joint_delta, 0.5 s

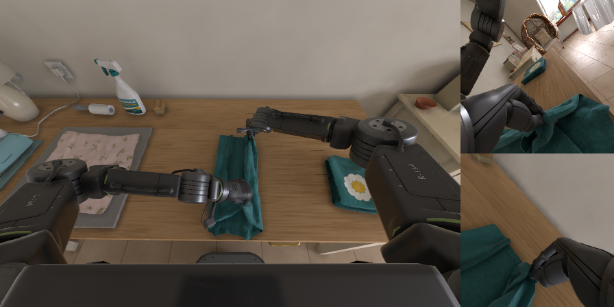R joints 75 26 -100 79 44 -51 67, 622 -86 849, -1 0 -100, 99 12 0, 0, tips 12 35 104, 18 43 105, 3 41 105, -11 38 102, -24 40 92. L joints 57 38 -95 131 32 -44 29, 311 -44 883, 6 -20 -98, -25 95 -20, 0, tips 10 -37 103, 19 -41 105, 3 -43 106, -11 -38 103, -23 -40 91. Torso joints 743. Base. Head 0 54. Camera 127 0 1403, 58 0 -81, 0 -100 0

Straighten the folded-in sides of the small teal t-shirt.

R494483503490490489517501t505532480i498480490m501490494r500501500l500500500 L456536512512442518521500t507468480i497521488m501513493r500500500
